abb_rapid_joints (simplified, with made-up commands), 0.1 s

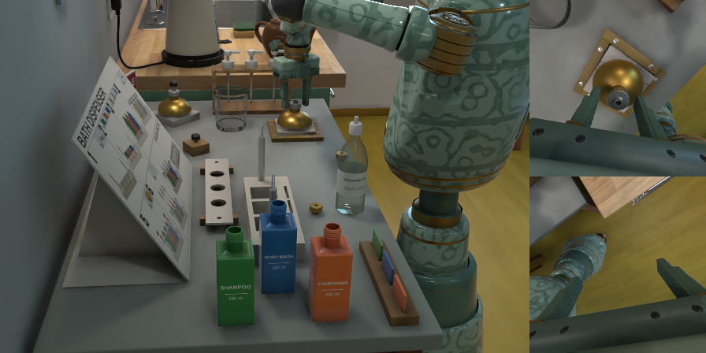R joints 50 126 -28 137 156 -106 57, 215 -410 262, 1 0 -100, 0 -100 0, 110. L joints 109 1 -113 95 -99 80 -166, 387 -45 84, 0 0 -100, -78 -62 0, 50. Torso joints 410. Base. Camera 106 1564 651, 20 -88 -43, -97 -22 1
T_ROB_R: MoveAbsJ [49.9,126.0,-28.1,136.7,156.5,-105.5,56.8], v10, fine, tool0;
T_ROB_R: g_MoveTo 110.0;
T_ROB_L: MoveAbsJ [108.7,1.4,-112.5,95.4,-98.9,79.6,-165.9], v10, fine, tool0;
T_ROB_L: g_MoveTo 49.9;
Set_torso [409.6];
Set_base [0.0,0.0,0.0];

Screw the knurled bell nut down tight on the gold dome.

T_ROB_R: MoveAbsJ [50.0,126.1,-28.1,136.7,156.5,-105.5,56.7], v10, fine, tool0;
T_ROB_L: MoveAbsJ [108.8,1.4,-112.5,95.4,-98.8,79.6,-166.6], v10, fine, tool0;
T_ROB_L: g_MoveTo 51.7;
Set_base [0.0,0.1,0.0];
